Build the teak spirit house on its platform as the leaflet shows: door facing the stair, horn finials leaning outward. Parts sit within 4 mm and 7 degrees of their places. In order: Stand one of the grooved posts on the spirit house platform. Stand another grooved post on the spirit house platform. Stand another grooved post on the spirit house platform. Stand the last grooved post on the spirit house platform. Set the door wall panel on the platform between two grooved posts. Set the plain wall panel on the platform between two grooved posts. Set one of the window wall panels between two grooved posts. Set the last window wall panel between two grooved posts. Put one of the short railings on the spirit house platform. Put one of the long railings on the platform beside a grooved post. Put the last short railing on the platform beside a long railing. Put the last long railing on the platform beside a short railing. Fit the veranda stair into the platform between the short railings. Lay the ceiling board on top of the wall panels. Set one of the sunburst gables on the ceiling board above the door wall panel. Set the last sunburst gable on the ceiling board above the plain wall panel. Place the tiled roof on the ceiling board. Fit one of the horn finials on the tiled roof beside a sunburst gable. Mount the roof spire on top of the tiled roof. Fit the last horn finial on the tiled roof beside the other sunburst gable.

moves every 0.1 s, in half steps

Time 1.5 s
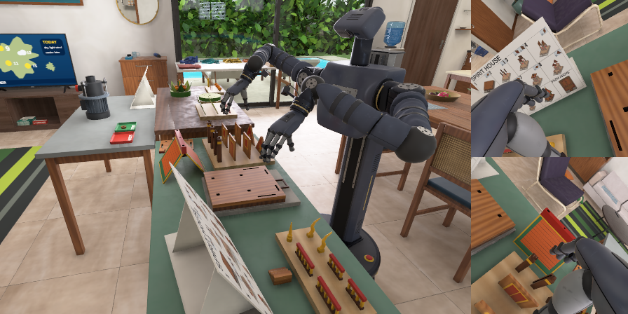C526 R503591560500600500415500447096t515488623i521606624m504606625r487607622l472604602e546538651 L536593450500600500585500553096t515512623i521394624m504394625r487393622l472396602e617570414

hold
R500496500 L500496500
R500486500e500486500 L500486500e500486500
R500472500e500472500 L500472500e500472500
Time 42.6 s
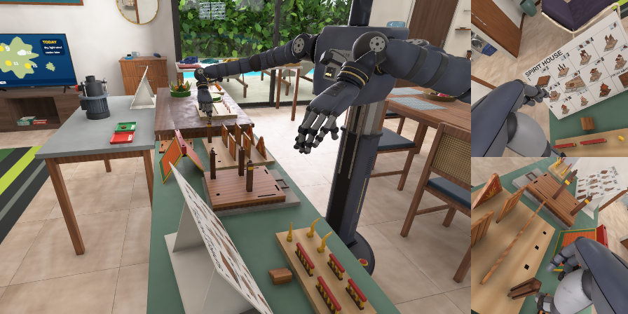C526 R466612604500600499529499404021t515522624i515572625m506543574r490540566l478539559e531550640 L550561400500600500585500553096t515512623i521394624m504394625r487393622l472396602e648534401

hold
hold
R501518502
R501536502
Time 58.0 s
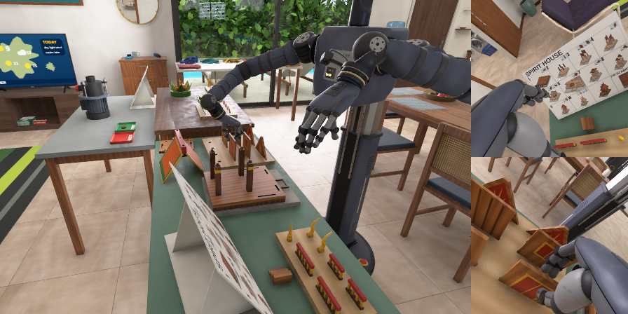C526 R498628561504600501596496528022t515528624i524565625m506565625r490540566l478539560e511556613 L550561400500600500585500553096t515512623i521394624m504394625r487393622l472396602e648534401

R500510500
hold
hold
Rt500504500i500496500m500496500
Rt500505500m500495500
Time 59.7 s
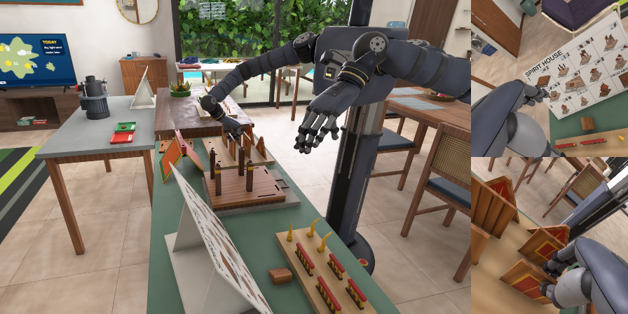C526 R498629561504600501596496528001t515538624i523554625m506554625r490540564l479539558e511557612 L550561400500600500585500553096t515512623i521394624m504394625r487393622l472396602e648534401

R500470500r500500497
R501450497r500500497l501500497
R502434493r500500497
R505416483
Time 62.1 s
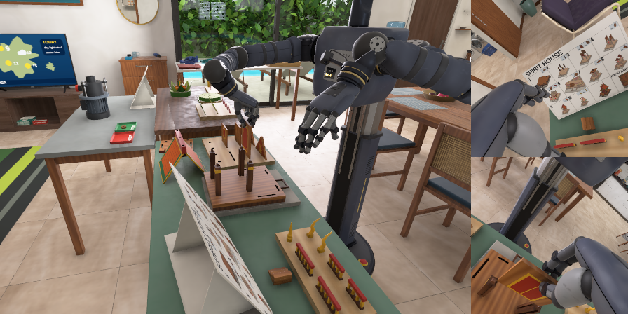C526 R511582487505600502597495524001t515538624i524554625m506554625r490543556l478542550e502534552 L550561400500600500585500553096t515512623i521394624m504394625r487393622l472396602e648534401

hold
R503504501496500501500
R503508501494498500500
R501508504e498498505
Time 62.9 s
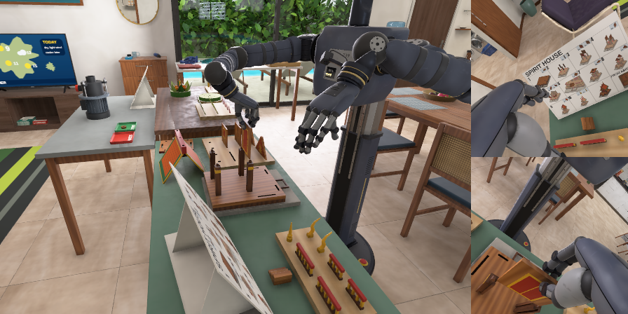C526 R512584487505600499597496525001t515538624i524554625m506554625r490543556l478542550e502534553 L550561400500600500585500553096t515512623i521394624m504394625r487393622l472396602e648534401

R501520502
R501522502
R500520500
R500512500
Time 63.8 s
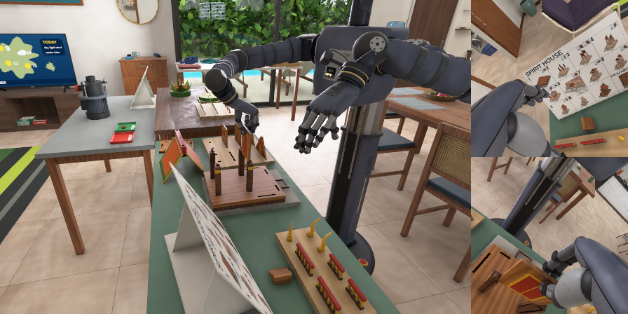C526 R512590487505600499597496525001t515538624i524554625m506554625r490543556l478542550e502537553 L550561400500600500585500553096t515512623i521394624m504394625r487393622l472396602e648534401

R500534500
R500552500
R500564500e507526491
R501572502e509528495
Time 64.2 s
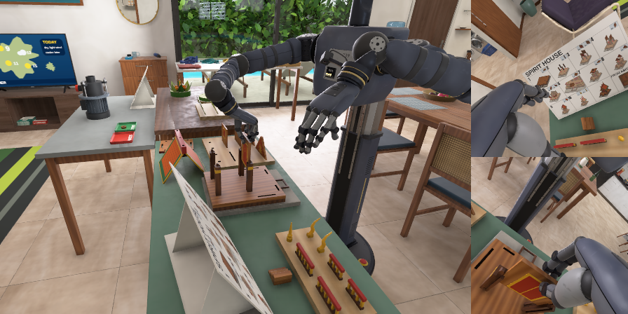C526 R512600487505600499597496525001t515538624i524554625m506554625r490543556l478542550e504542552 L550561400500600500585500553096t515512623i521394624m504394625r487393622l472396602e648534401

R501570502e510530492
R500562500
R500548500
R502536499
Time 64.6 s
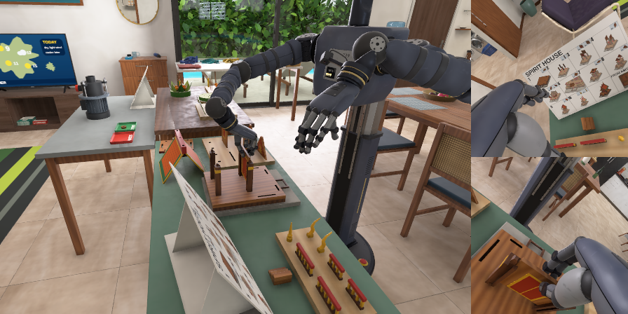C526 R512613487505600499597495525001t515538624i524554625m506554625r490543556l478542550e506548550 L550561400500600500585500553096t515512623i521394624m504394625r487393622l472396602e648534401

R500526500
R500516500
R500510500
hold
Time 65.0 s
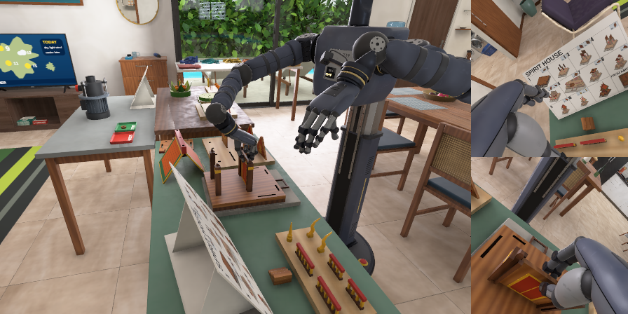C526 R512618487505600499597496525001t515538624i524554625m506554625r490543556l478542550e507550549 L550561400500600500585500553096t515512623i521394624m504394625r487393622l472396602e648534401

R501502502
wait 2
Rt502514495i498493498m499492496
Rt501505499i499498500m500497499
Rt500499500i500501500m500501500
Rt500498500i500502500m500502500
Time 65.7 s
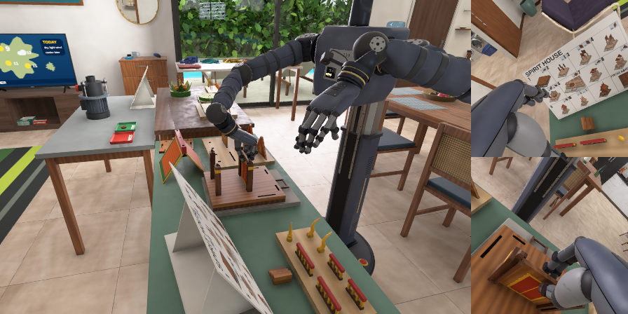C526 R512618487505600499597496525004t515536624i524555625m506555626r490543556l478542550e507550549 L550561400500600500585500553096t515512623i521394624m504394625r487393622l472396602e648534401

Rt500497500i500504500m500504500
Rt500496500i500505500m500504500
R500500500t500492500i500508500m500510500r500498504l500499503
Rt500494500i500507500m500508500r500499504
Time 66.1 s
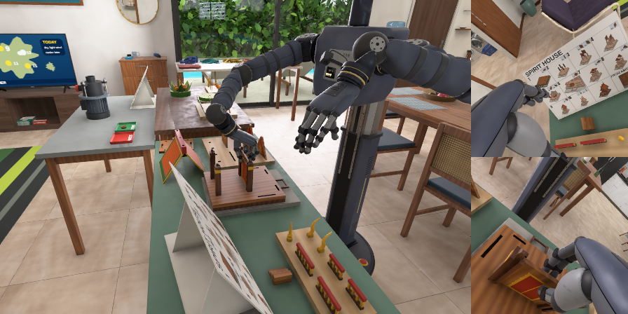C526 R512618487505600499597496525013t515532624i524560625m506560626r490543556l478542551e507551549 L550561400500600500585500553096t515512623i521394624m504394625r487393622l472396602e648534401

Rr500498507l501498506
Rl500499503
R500496500r500500504
R500480500r500500502l500500502
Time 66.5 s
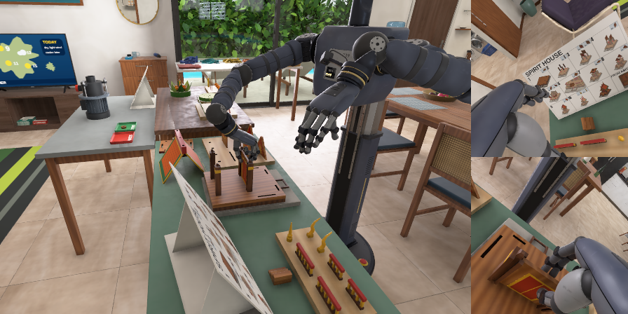C526 R512617487505600499597496525022t515528624i523565625m506565626r490541564l478540556e507551549 L550561400500600500585500553096t515512623i521394624m504394625r487393622l472396602e648534401

R500458504r500500502
R498436518e479466529
R497426537r500500502l500500502e472462546
R497432567e470468573
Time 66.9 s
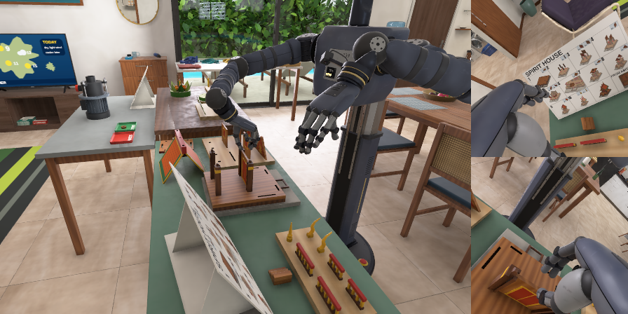C526 R511604492504600499597496525022t515528624i523565625m506565626r490541566l478540558e503545556 L550561400500600500585500553096t515512623i521394624m504394625r487393622l472396602e648534401

R495446591e472474598
R492460605l501499501e479480604
R492472610501498497500r500499500e488482607
R494482611e497484606
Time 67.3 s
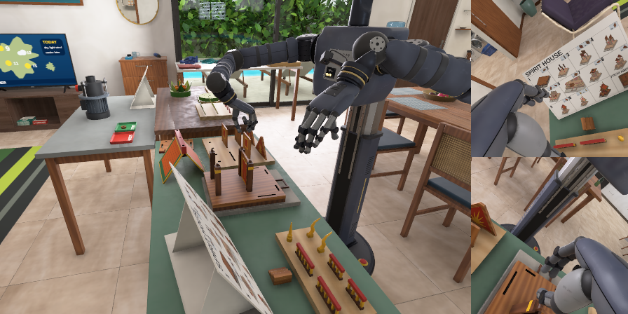C526 R510596515505600499597496525022t515528624i523565625m506566626r490540566l479539560e499540578 L550561400500600500585500553096t515512623i521394624m504394625r487393622l472396602e648534401

R494488611e505486605
R493492614502500499500
R491496614
R493500614502498499500
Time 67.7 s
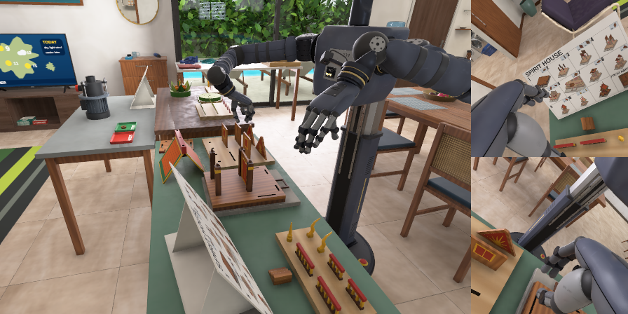C526 R509595539504600499597496526022t515528624i523565625m506566626r490540566l479539560e501537601 L550561400500600500585500553096t515512623i521394624m504394625r487393622l472396602e648534401

R493504614
R493508614
R492510612e539480583
R494514611503498501500
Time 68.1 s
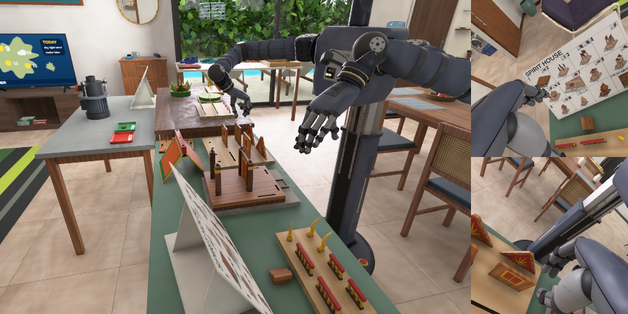C526 R507596560505600499596496526022t515528624i523565625m506566626r490540566l479539560e509534621 L550561400500600500585500553096t515512623i521394624m504394625r487393622l472396602e648534401

R493518609
R493524609
R493528609
R495536606502500499500
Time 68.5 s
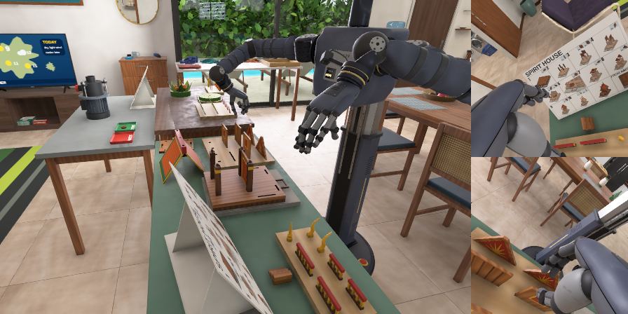C526 R506602586504600500596496527022t515528624i523565625m506566626r490540566l479539560e520532635 L550561400500600500585500553096t515512623i521394624m504394625r487393622l472396602e648534401

R494546600
R494556588502498499500
R494562570
R497558544
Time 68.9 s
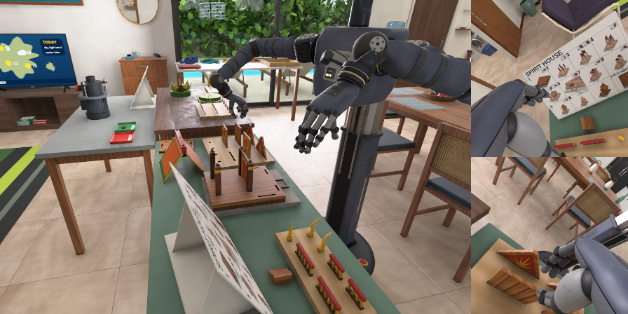C526 R505614603505600500596495528022t515528624i523565625m506566626r490540566l479539560e527531642 L550561400500600500585500553096t515512623i521394624m504394625r487393622l472396602e648534401

R498548522
R498528507
R501508502
hold
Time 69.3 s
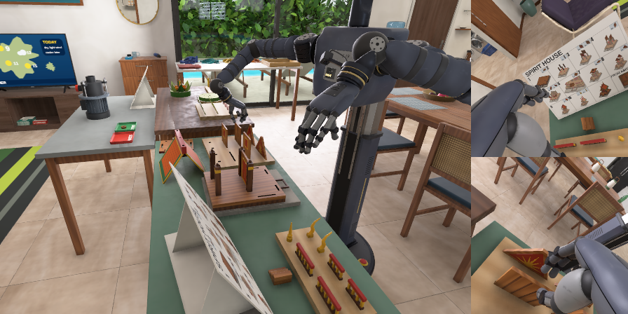C526 R505619605505600501596495528022t515528624i523565625m506566626r490540566l479539560e526533641 L550561400500600500585500553096t515512623i521394624m504394625r487393622l472396602e648534401

hold
hold
hold
R499516498
R500530500
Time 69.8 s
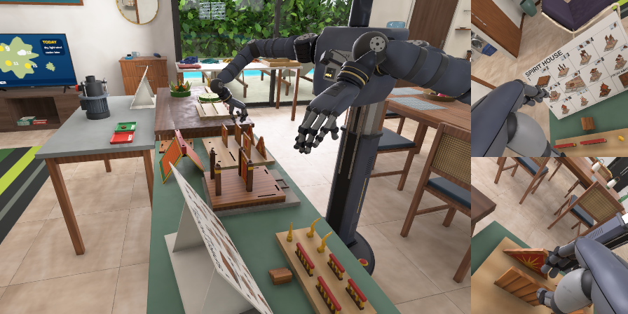C526 R505620605505600501596495528022t515528624i523565625m506566626r490540566l479539560e526533641 L550561400500600500585500553096t515512623i521394624m504394625r487393622l472396602e648534401

R500536500
R500534500
R500528500501500502500
R502520499
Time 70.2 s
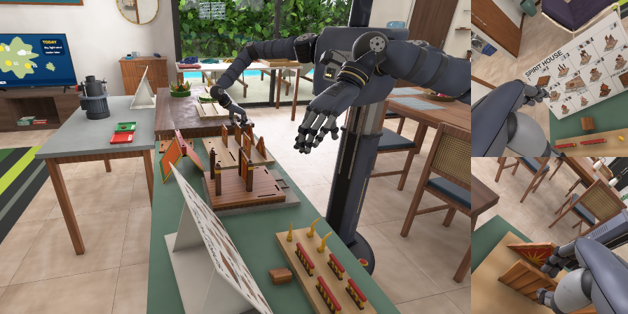C526 R505627605505600501596495528022t515528624i523565625m506566626r490540566l479539560e524535639 L550561400500600500585500553096t515512623i521394624m504394625r487393622l472396602e648534401

R500510500
hold
hold
Rt500504500i500496500m500495500
Rt500505500i500495500m500494500
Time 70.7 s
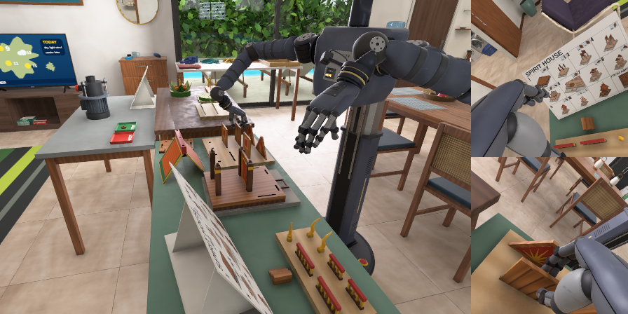C526 R505629605504600501596496528021t515529624i523564625m506565626r490540566l479539560e524536638 L550561400500600500585500553096t515512623i521394624m504394625r487393622l472396602e648534401

Ri500495500
Rt500504500i500494500m500494500
Rt500504500i500495500m500494500
Rt500504500i500494500m500494500
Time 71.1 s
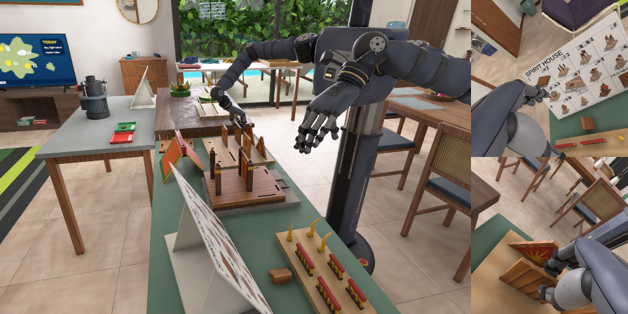C526 R505629605504600501596496528008t515534624i524557626m506557626r490540566l479539560e524536638 L550561400500600500585500553096t515512623i521394624m504394625r487393622l472396602e648534401

Rt500504500i500494500m500494500
Ri500495499m500498499
Rt501507497i499497498m500496497r500500499l500501499
Rt502515494i498495497m499494496r500500497l500500498
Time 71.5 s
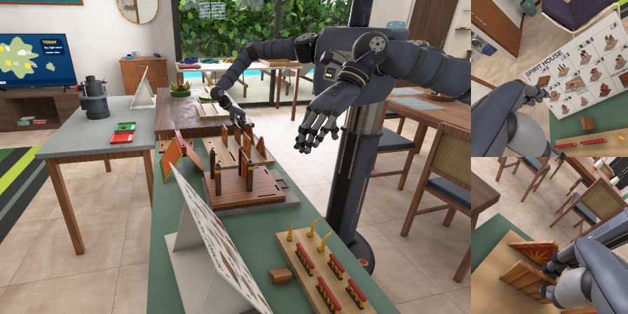C526 R505628605504600501596496528003t515535625i524553626m507554625r490540566l479539560e524536638 L550561400500600500585500553096t515512623i521394624m504394625r487393622l472396602e648534401

R500498500t502521491i498492496m499491495l501500497
R500486500t502519493r500500497l501500497
R500470500r500500497
R500450496500502500500r500500497l500500497
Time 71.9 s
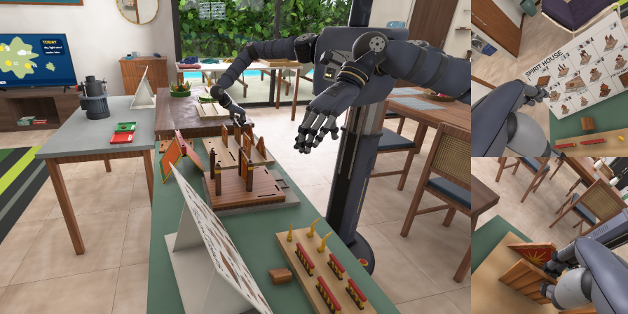C526 R505626605504600501596496528001t515538624i524553625m506553625r491540562l479539556e524535639 L550561400500600500585500553096t515512623i521394624m504394625r487393622l472396602e648534401

R500436487500506500500r500500497
R496428472500518500500e505478507
R492430454499528498500r500500497l500501498
R490442450499536498500
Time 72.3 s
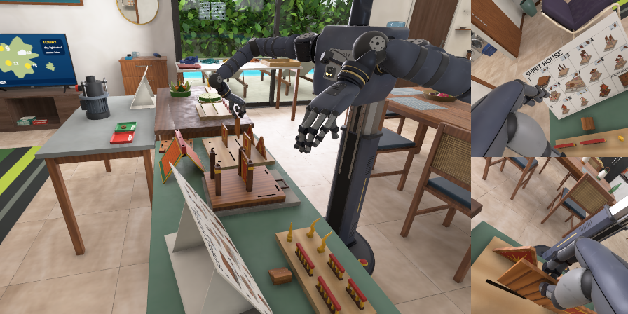C526 R504611599504600500599496516001t515538624i524553625m506553625r491540559l479539554e526531641 L550561400500600500585500553096t515512623i521394624m504394625r487393622l472396602e648533401

R493456453502538499500
R492464454500538500500r499501499l500501499
R492470454498538501500
R492472454500540500500
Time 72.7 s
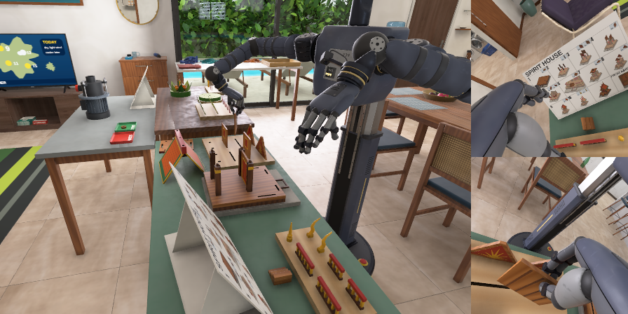C526 R502604590504600500600496492001t515538624i524553625m506553625r490540558l479540552e526530641 L550561400500600500585500553096t515512623i521394624m504394625r487393622l472396602e648533401

R493474453500540500500r500501499l500501499
R493476452498538501500
R493476452498538501500
R491478452499540498500r500502499
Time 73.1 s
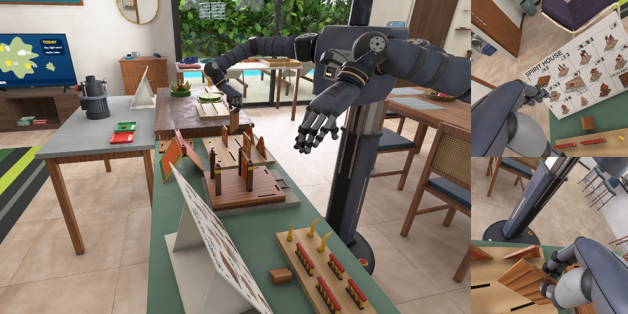C526 R500598579504600498592496460001t515538624i524553625m506553625r490541557l478542551e525530640 L550561400500600500585500553096t515512623i521394624m504394625r487393622l472396602e648533401

R491480452499540498500
R491480452498538501500
R493480452499538503500
R493482452500538500500
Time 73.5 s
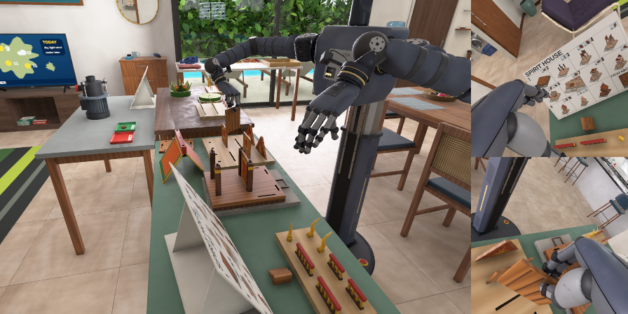C526 R498594570504600497579495438001t515538624i524553625m506553625r490543556l478542551e525529640 L550561400500600500585500553096t515512623i521394624m504394625r487393622l472396602e648533401

R493482452500540500500
R492484450498540501500
R493484452498538501500
R493486452498538501500
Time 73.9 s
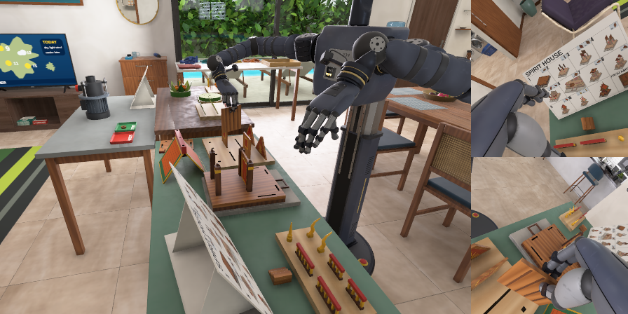C526 R496590558503600496555495416001t515538624i524553625m506553625r490543556l478542551e525529640 L550561400500600500585500553096t515512623i521394624m504394625r487393622l472396602e648533401

R492486450498538501500
R492486450500540500500
R492486450500540500500
R492486450498538501500
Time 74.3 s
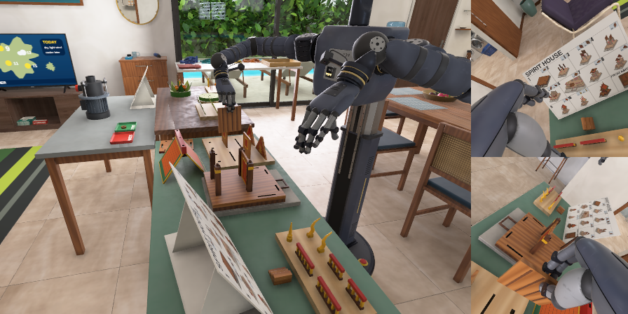C526 R495587547502600496528496404001t515538624i524553625m506553625r490543556l478542551e523529639 L550561400500600500585500553096t515512623i521394624m504394625r487393622l472396602e648533401

R492488450498538501500e488494490
R492488450500540500500
R493488452501540502500
R493490452500538500500
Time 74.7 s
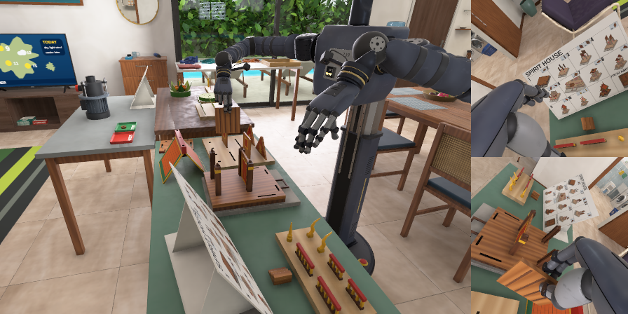C526 R493585536500600496500496400001t515538624i524553625m506553625r490543556l478542551e520529635 L550561400500600500585500553096t515512623i521394624m504394625r487393622l472396602e648533401

R492488450500538500500
R492490450500540500500
R492490450498540501500
R492490450498540501500
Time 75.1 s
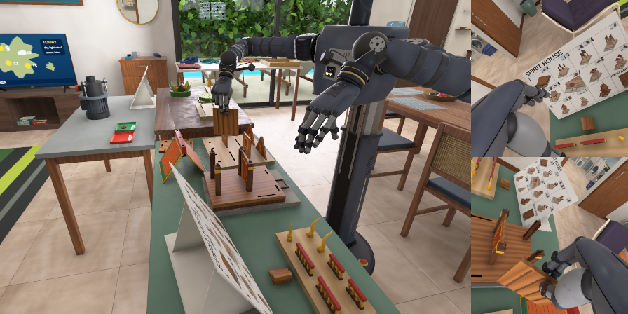C526 R491583526499600496472495404001t515538624i524553625m506553625r490543556l478542551e515529629 L550561400500600500585500553096t515512623i521394624m504394625r487393622l472396602e648533401

R492490450500540500500e467500450
R491492448500540500500e465498447
R491492448500540500500e466498442
R492492450500540500500
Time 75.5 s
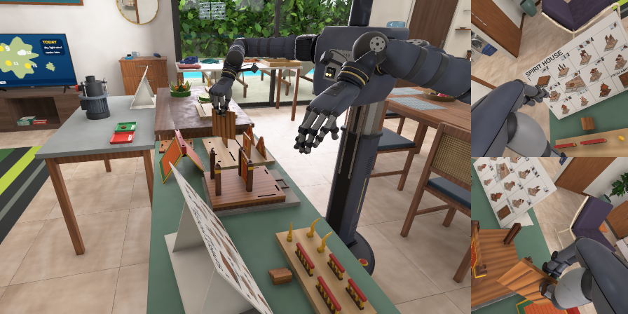C526 R489581515498600496446496416001t515538624i524553625m506553625r490543556l478542551e507529618 L550561400500600500585500553096t515512623i521394624m504394625r487393622l472396602e648534401

R492494450501540502500
R492496450501540502500
R491494448500540500500
R491494448500538500500
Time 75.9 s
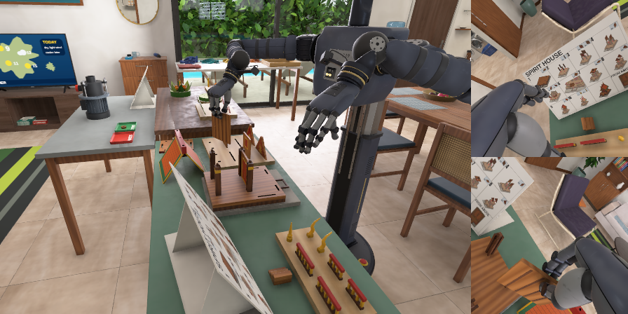C526 R487580505496600497426495433001t515538624i524553625m506553625r490543556l478542551e501531602 L550561400500600500585500553096t515512623i521394624m504394625r487393622l472396602e648534401

R494496449500538500500
R494498449498540501500
R491500448501538502500
R489500440501536502500
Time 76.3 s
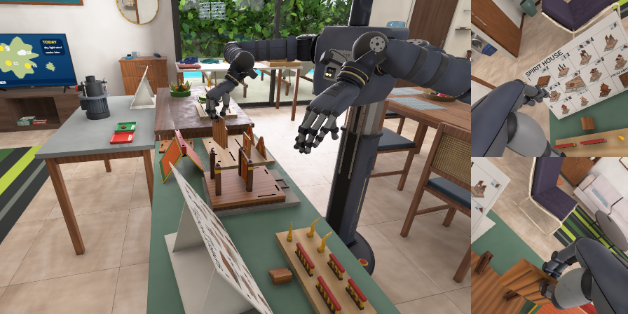C526 R485580493496600498409495460001t515538624i524553625m506553625r490543556l478542551e498532585 L550561400500600500585500553096t515512623i521394624m504394625r487393622l472396602e648534401

R490504433500534500500e501500404
R491512441500524500500
R493516458501512502500
R497512480
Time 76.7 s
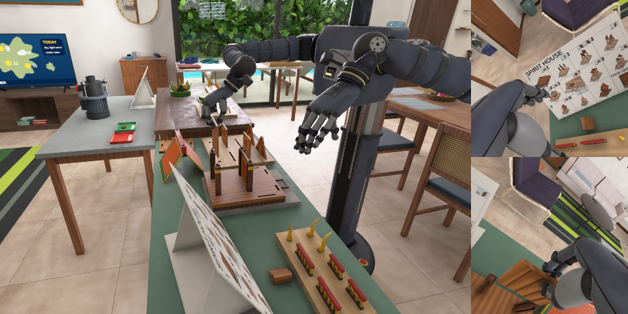C526 R483581482496600499403496476001t515538624i524553625m506553625r490543556l478542551e499533568 L550561400500600500585500553096t515512623i521394624m504394625r487393622l472396602e648533401

hold
R500500500
hold
hold
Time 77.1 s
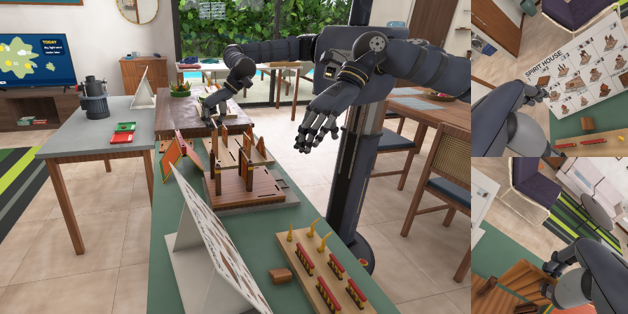C526 R483582480495600499403495477001t515538624i524553625m506553625r490543556l478542551e499533567 L550561400500600500585500553096t515512623i521394624m504394625r487393622l472396602e648534401

R500502500
R498506501503500501500
R499508503
R501510502501500502500
